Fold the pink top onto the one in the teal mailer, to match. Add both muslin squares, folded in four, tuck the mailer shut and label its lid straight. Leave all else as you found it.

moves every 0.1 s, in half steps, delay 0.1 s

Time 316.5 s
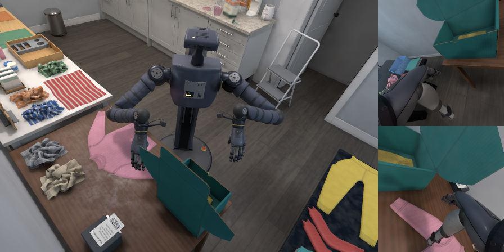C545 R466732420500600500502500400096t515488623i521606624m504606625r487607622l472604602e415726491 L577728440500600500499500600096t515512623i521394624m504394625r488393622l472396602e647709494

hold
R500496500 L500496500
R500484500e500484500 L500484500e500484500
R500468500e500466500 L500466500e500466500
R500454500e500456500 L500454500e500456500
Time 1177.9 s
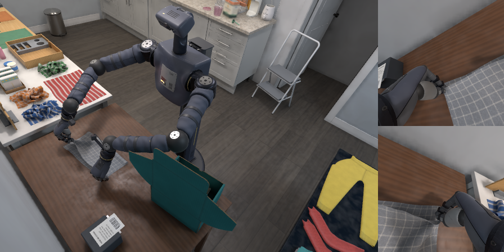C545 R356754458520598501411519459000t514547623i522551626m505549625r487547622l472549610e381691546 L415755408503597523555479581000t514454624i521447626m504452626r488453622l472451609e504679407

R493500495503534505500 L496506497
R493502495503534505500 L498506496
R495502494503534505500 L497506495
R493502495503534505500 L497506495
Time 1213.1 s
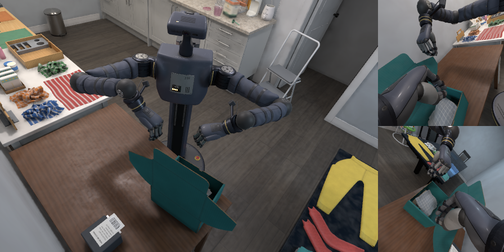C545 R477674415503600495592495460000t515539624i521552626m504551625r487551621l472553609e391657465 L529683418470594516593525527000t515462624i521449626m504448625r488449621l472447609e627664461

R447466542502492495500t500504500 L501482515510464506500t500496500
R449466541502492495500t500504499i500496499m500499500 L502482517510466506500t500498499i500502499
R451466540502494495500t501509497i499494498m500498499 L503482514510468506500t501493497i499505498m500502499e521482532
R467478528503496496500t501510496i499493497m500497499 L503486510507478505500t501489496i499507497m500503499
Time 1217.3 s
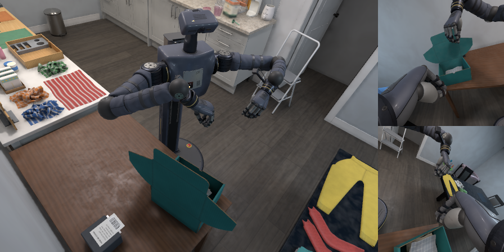C545 R536666430508600502595492529000t515541624i522551626m504549625r487551621l472553609e440657422 L590679467460591487530526592000t515459624i521449626m504450625r488449621l472447609e645660568

B491499576
B492499573
L497500499502500499500i500503499 B492499568
R497500499 B493499562
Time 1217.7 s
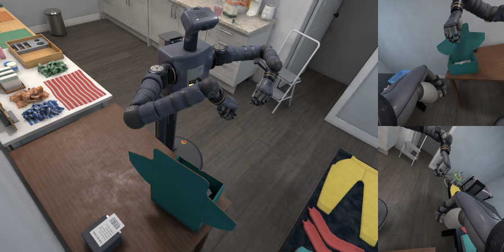C545 R558666443507600504586492550000t515541624i522551626m504549625r487551621l472553609e467657414 L603678491464591479509526596000t515459624i521449626m504450625r488449621l472447609e634660601

B494499555
B495500548
R499500498 B496500540
B496500532
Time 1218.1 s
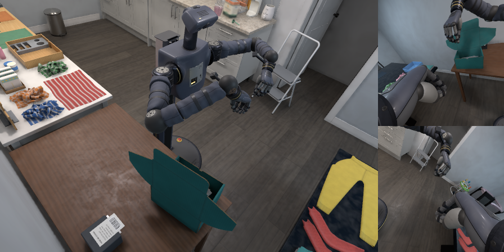C545 R571666454507600505578492562000t515541624i522551626m504549625r487551621l472553609e485657411 L608678508467591474495526596000t515459624i521449626m504450625r488449621l472447609e623660621

R498500496 L498500496 B497500523
B499500513
R496500497502502499500 L498498496
B506500501
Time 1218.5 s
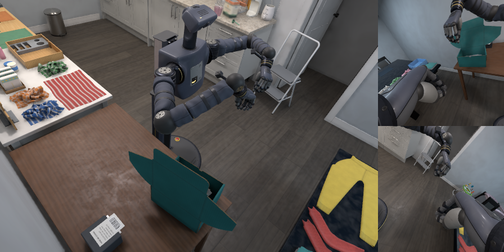C545 R575666458507600505575492565000t515541624i522551626m504549625r487551621l472553609e491657411 L609678513469591472490526596000t515459624i521449626m504450625r488449621l472447609e619660627

L501500497 B515500500
B525500500
B534500501
B542500502
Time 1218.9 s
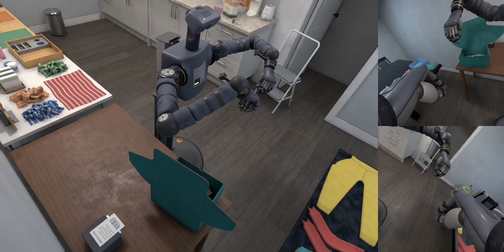C545 R580666453507600506576491565000t515541624i522551626m504549625r487551621l472553609e495657408 L615678509469591472490526596000t515459624i521449626m504450625r488449621l472447609e624660623

B549500502
B555500501
R502500499 B561500501
B565500501
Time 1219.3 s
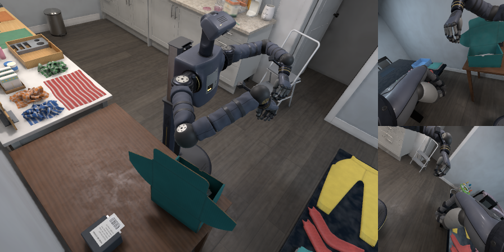C545 R602666439507600506576491565000t515541624i522551626m504549625r487551621l472553609e518657392 L637678494469591472490526596000t515459624i521449626m504450625r488449621l472447609e647660608

B567500501
B569500501
B569500500
B568500500
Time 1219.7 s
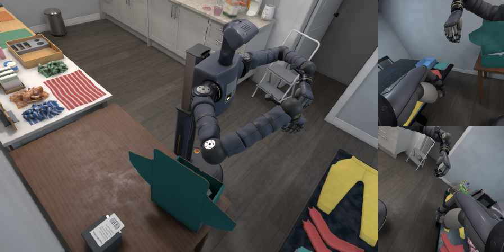C545 R627666422507600506575491565000t515541624i522551626m504549625r487551621l472553609e543657376 L662678478469591472490526596000t515459624i521449626m504450625r488449621l472447609e671660591

B565500500
B562500501
B557500501
B550500501
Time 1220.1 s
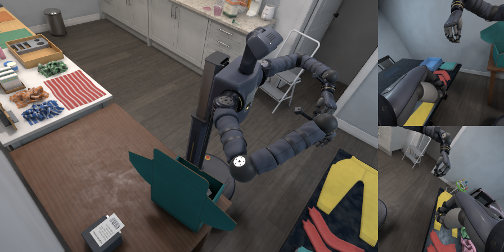C545 R648666409507600506575491565000t515541624i522551626m504549625r487551621l472553609e561657364 L682679464469591473490525596000t515459624i521449626m504450625r488449621l472447609e689660580

B543500500
B535500500
B526500500
B517500500
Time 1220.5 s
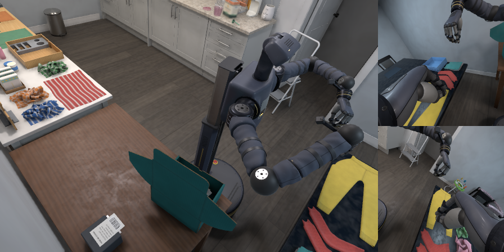C545 R663666399507600506575491565000t515541624i522551626m504549625r487551621l472553609e577657353 L697679454469591473490525596000t515459624i521449626m504450625r488449621l472447609e705660569

B508500500
B502500495
B499500487
B499500484
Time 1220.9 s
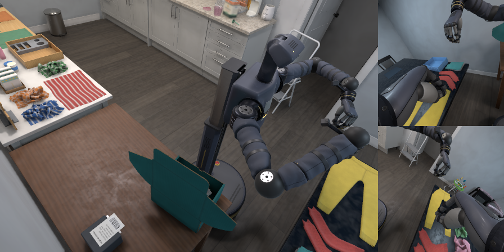C545 R664666397507600506576491565000t515541624i522551626m504549625r487551621l472553609e581657350 L699678452468591473490526596000t515459624i521449626m504450625r488449621l472447609e709660566

hold
B501500497
B501500498
B500500496
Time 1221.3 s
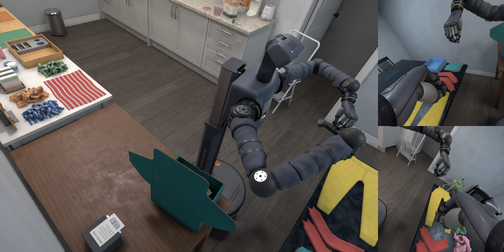C545 R662666395507600506577491563000t515541624i522551626m504549625r487551621l472553609e576657351 L698678449468591474493526596000t515459624i521449626m504450625r488449621l472447609e711660563

B499500494
B500500492
B500500490
B500500489
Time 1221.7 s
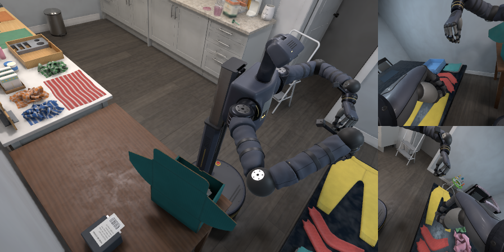C545 R659666393507600505579491561000t515541624i522551626m504549625r487551621l472553609e573657351 L697678447467591474495526597000t515459624i521449626m504450625r488449621l472447609e713660560

B500500488
B500500487
B500500486
B500500485
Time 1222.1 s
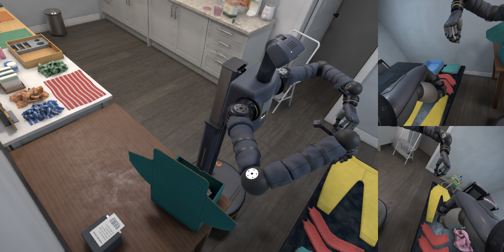C545 R656666391507600505581491558000t515541624i522551626m504549625r487551621l472553609e568657352 L695678443466591475499526597000t515459624i521449626m504450625r488449621l472447609e715660555

B500500484
B500500483
B500500483
B500500483
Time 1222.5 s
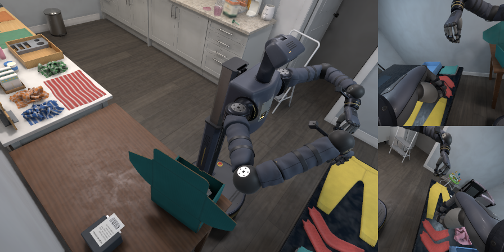C545 R652666388508600505584491554000t515541624i522551626m504549625r487551621l472553609e563657353 L693678438465591477503526597000t515459624i521449626m504450625r488449621l472447609e718660551

B500500482
B500500482
B500500482
B500500483
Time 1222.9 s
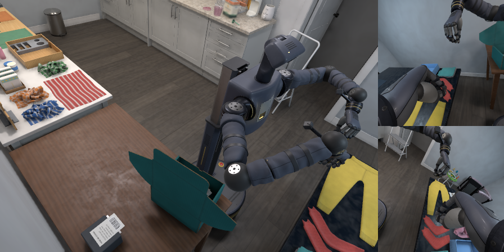C545 R646666385508600504586491550000t515541624i522551626m504549625r487551621l472553609e555657355 L690678433464591479508526596000t515459624i521449626m504450625r488449621l472447609e721660544

B500500484
B500500485
B500500485
B500500486
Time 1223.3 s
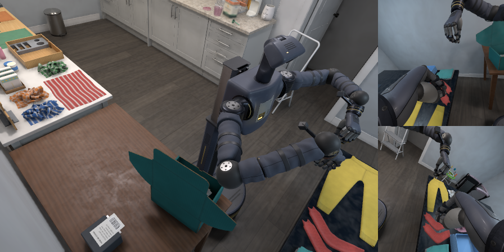C545 R640666382508600504589491545000t515541624i522551626m504549625r487551621l472553609e547657357 L687678427463591481513526596000t515459624i521449626m504450625r488449621l472447609e724660536

B500500487
B500500488
B500500489
B500500491
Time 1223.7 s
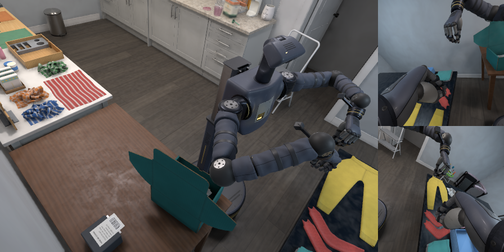C545 R637666380508600504590491542000t515541624i522551626m504549625r487551621l472553609e543657358 L685678424462591482517526595000t515459624i521449626m504450625r488449621l472447609e725660532

B500500493
B500500495
B500500496
hold
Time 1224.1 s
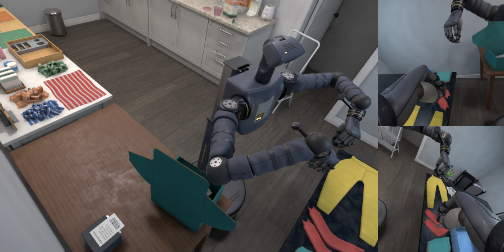C545 R634666379508600504591491540000t515541624i522551626m504549625r487551621l472553609e540657360 L684678422462591483518526595000t515459624i521449626m504450625r488449621l472447609e726660529

hold
hold
B500500499
hold
B500500498
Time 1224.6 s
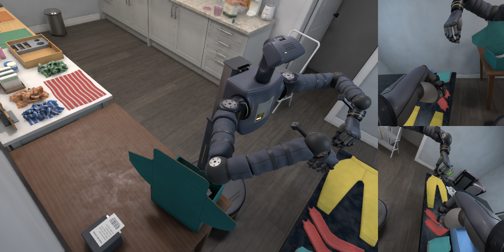C545 R634666379508600503591491540000t515541624i522551626m504549625r487551621l472553609e540657360 L683678422462591483519526595000t515459624i521449626m504450625r488449621l472447609e726660528

B500500497
B500500496
B500500495
B500500495
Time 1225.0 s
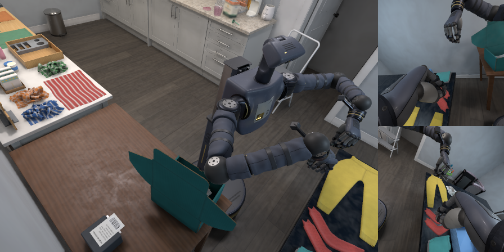C545 R633666379508600503592491539000t515541624i522551626m504549625r487551621l472553609e539657360 L683678421462591483520526595000t515459624i521449626m504450625r488449621l472447609e727660527

B500500495
B500500495
B500500494
B500500493
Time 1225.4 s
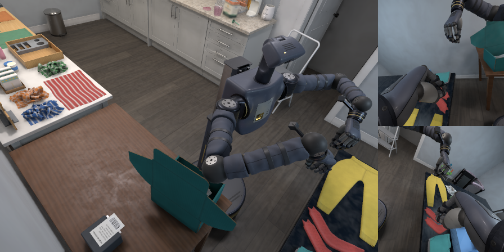C545 R631666378508600503592491537000t515541624i522551626m504549625r487551621l472553609e536657361 L682678420462591484521526594000t515459624i521449626m504450625r488449621l472447609e727660524

B500500493
B500500493
B500500492
B500500492
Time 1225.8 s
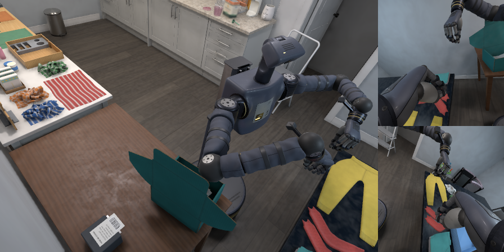C545 R629666377508600503593491536000t515541624i522551626m504549625r487551621l472553609e534657362 L680678418461591485523526594000t515459624i521449626m504450625r488449621l472447609e728660522

B500500492
B500500492
B500500491
B500500491
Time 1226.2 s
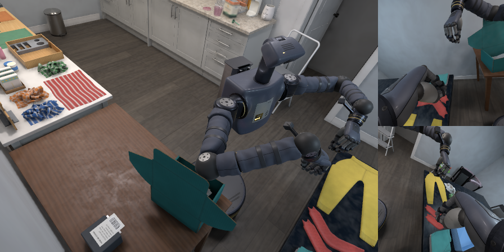C545 R626666377509600503594491533000t515541624i522551626m504549625r487551621l472553609e531657364 L678678416461591486526526593000t515459624i521449626m504450625r488449621l472447609e729660519

B500500491
B500500491
B500500491
B500500491
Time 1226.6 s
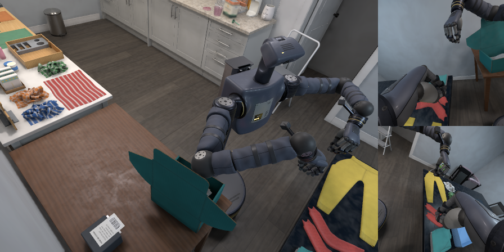C545 R623666375509600503595491530000t515541624i522551626m504549625r487551621l472553609e527657366 L676678413460591487528526592000t515459624i521449626m504450625r488449621l472447609e729660514

B500500491
B500500491
B500500492
B500500492
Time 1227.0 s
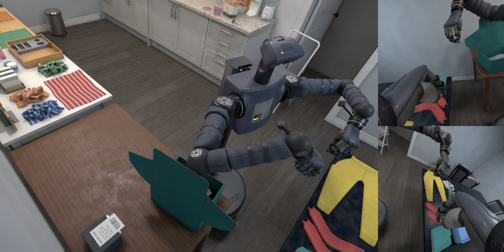C545 R620666375509600502596491528000t515541624i522551626m504549625r487551621l472553609e524657367 L674678411460591488531526592000t515459624i521449626m504450625r488449621l472447609e730660511

B500500492
B500500492
B500500492
B500500492
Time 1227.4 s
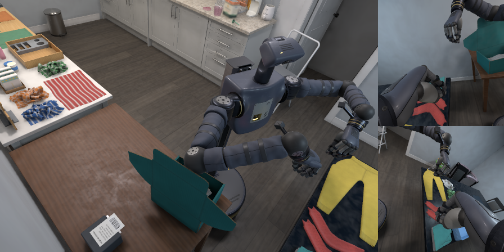C545 R617666374509600502596491526000t515541624i522551626m504549625r487551621l472553609e521657369 L672678409460591489533526591000t515459624i521449626m504450625r488449621l472447609e730660508

B500500493
B500500493
B500500494
B500500494
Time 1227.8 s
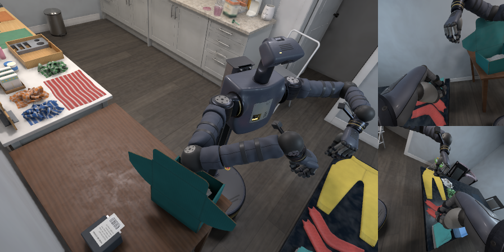C545 R614666373509600502597491523000t515541624i522551626m504549625r487551621l472553609e518657371 L670678407460591490535526590000t515459624i521449626m504450625r488449621l472447609e731660504

B500500495
B500500495
B500500496
B500500496
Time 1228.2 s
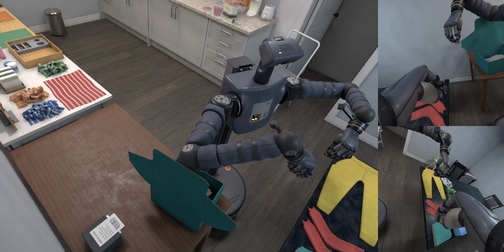C545 R613666373509600502597491522000t515541624i522551626m504549625r487551621l472553609e517657371 L669678406459591490536526590000t515459624i521449626m504450625r488449621l472447609e731660502

B500500497
B500500497
hold
B500500498
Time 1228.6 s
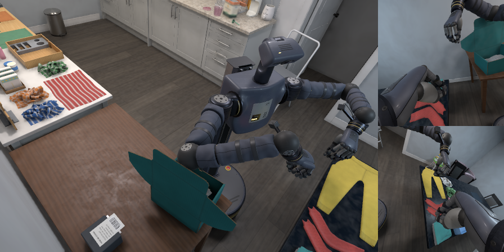C545 R612666373509600502597491521000t515541624i522551626m504549625r487551621l472553609e515657372 L668678405459591491537526589000t515459624i521449626m504450625r488449621l472447609e731660501

hold
B500500498
B500500494
B500500485
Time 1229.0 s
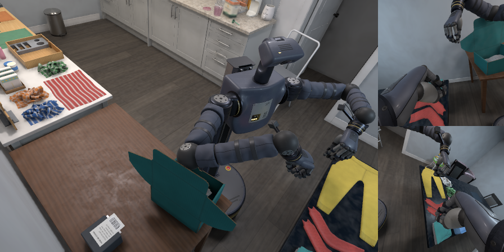C545 R611666373509600502598491520000t515541624i522551626m504549625r487551621l472553609e514657373 L668678405459591491538526589000t515459624i521449626m504450625r488449621l472447609e731660499

B500500474
L497500499 B500500465
B500500457
R496500500 L497500499 B500500449
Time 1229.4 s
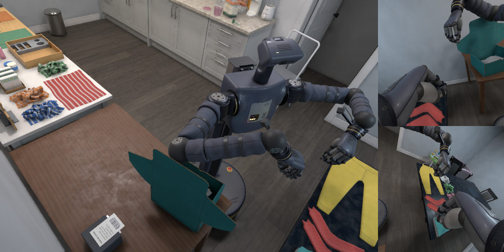C545 R601666372509600501599491512000t515541624i522551626m504549625r487551621l472553609e507657378 L661678399459591494545526586000t515459624i521449626m504450625r488449621l472447609e732660490

L497500499 B500500442
B500500436
B500500431
B500500426
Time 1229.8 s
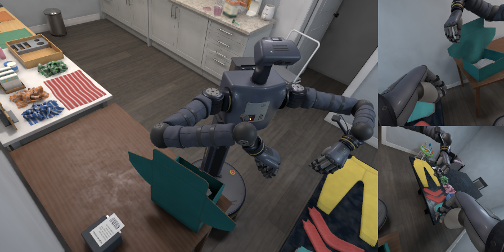C545 R580666372509600499599491494000t515541624i522551626m504549625r487551621l472553609e489657394 L643678387458591502560526576000t515459624i521449626m504450625r488449621l472447609e730660466

B500500422
R498500501 B500500420
B500500419
B500500419
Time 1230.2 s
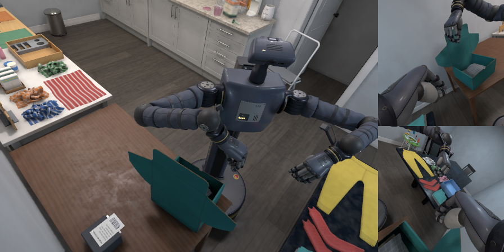C545 R552666377509600497595491471000t515541624i522551626m504549625r487551621l472553609e470657420 L617679378460591512576526560000t515459624i521449626m504450625r488449621l472447609e721660434

B500500419
B500500421
B500500425
B500500429
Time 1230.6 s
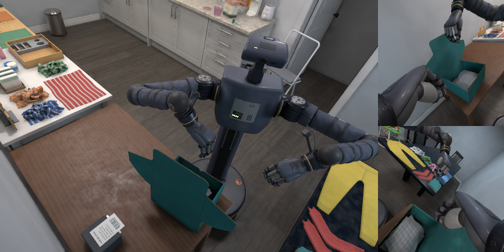C545 R524666392508600495584491447000t515541624i522551626m504549625r487551621l472553609e455657459 L587678375465591522589526538000t515459624i521449626m504450625r488449621l472447609e699660398

B500500434
B500500440
B500500448
R502498499 B500500455
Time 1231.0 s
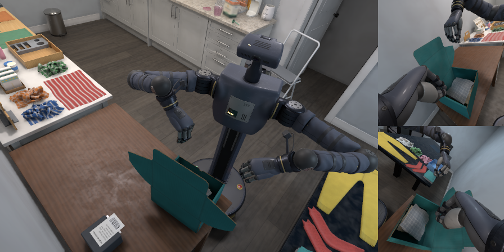C545 R507666406507600494573491432000t515541624i522551626m504549625r487551621l472553609e452657484 L566678377469591528594525521000t515459624i521449626m504450625r488449621l472447609e680660380

B500500463
B500500472
R502500499 L502500499 B500500482
L504500498 B500500491
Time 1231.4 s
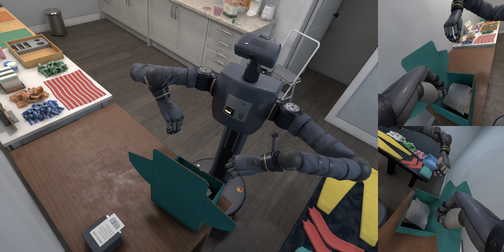C545 R500666414506600493567491426000t515541624i522551626m504549625r487551621l472553609e452657497 L556678380472591531596525512000t515459624i521449626m504450625r488449621l472447609e670660373

R504500498
hold
hold
hold
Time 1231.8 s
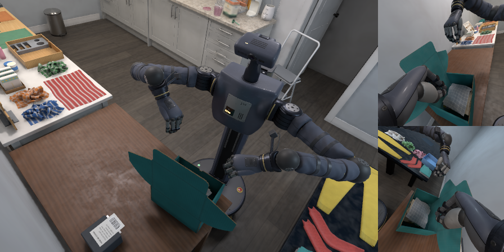C545 R500666414506600493566491426000t515541624i522551626m504549625r487551621l472553609e452657497 L556678380472591531596526512000t515459624i521449626m504450625r488449621l472447609e670660372

hold
hold
R499494494 L496506497505488506500
R497490486499498503500 L491510496511474512500
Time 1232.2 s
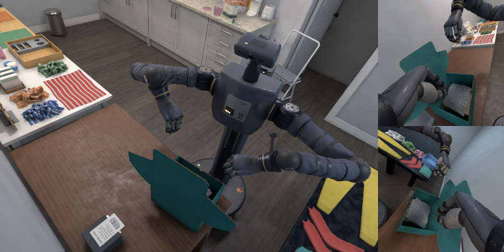C545 R500665413506600493566491426000t515541624i522551626m504549625r487551621l472553609e452657497 L555679380469590531595527515000t515459624i521449626m504450625r488449621l472447609e671661373

R498488483499496503500 L490512494514470515500
R499488485499496503500 L490512494515470517500
R499488485499496503500 L488512495515470517500
R496488484499496503500 L489514496514470515500
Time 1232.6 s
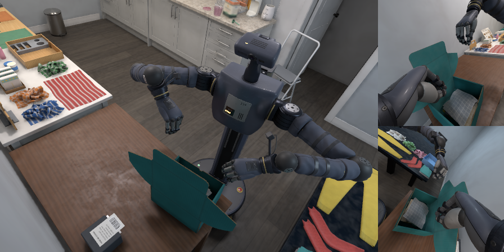C545 R499663410504600493569492428000t515541624i522551626m504549625r487551621l472553609e453656492 L552681378452582532585535540000t515459624i521449626m504450625r488449621l472447609e675662376

R496488484499498503500 L489512496514470515500
R496488484497498504500 L489512496514470515500
R496488484498496505500 L489514496514470515500
R496486484 L489512496514470515500
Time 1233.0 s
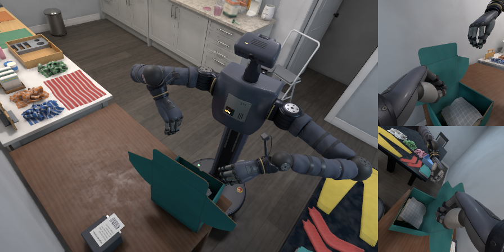C545 R498660406501600492571493429000t515541624i522551626m504549625r487551621l472553609e454654488 L549684378437572528570538561000t515459624i521449626m504450625r488449621l472447609e677665377

R498488483499498503500 L487512497514470515500
R498488483499496503500 L487512497514468515500
R497488486499496503500 L487512497514468515500
R497488486499498503500 L487510496513470518500
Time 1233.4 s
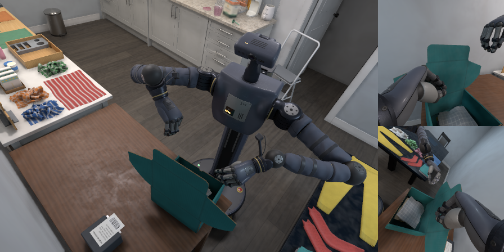C545 R498658402500600492572494431000t515541624i522551626m504549625r487551621l472553609e455652484 L546686377424562519550537579000t515459624i521449626m504450625r488449621l472447609e675673376

R496488484499498503500 L487510496513470518500e472538489
R496488484499496503500t500503499 L487512497514468515500
R496488484499496503500 L487512497514470515500
R496488484499496503500 L486512498514470515500
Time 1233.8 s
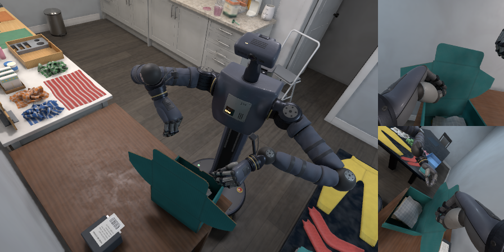C545 R497655399498600491574495433000t515541624i522551626m504549625r487551621l472553609e456650480 L543688375414551507526532591000t515459624i521449626m504450625r488449621l472447609e668682374

R498488483499498503500 L486514498514470515500
R498488483497498504500 L486512498514470515500
R497488486497496504500 L486512498514470515500
R497488486499496503500 L486512498513470516500
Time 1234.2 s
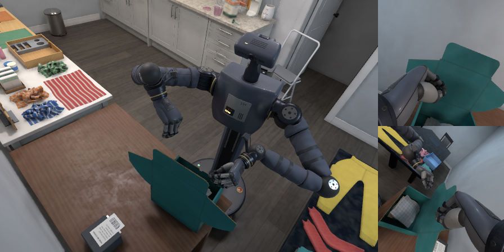C545 R496652395496599490576496435000t515541624i522551626m504549625r487551621l472553609e458649476 L540691374409540492501523597000t515459624i521449626m504450625r488449621l472447609e656694372

R496488484499498503500 L486512498513470516500e432550503
R498488483499498503500 L484514499514470515500e428546505
R497488486499496503500 L484514499514470515500e427548510
R497488486500496504500 L484512499514470515500
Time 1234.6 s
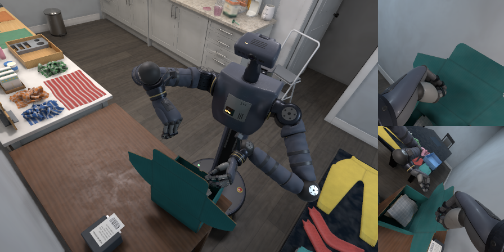C545 R495650392494599489577497437000t515541624i522551626m504549625r487551621l472553609e460646472 L537693373408531475477512597000t515459624i521449626m504450625r488449621l472447609e641705374

R496488484 L484512499514470515500e429554527
R496490479499498503500 L483512497513472513500e433560540
R493496463499494503500 L476514492506480512500e452554542
R489502443499492503500 L468516485498490510500e471540535
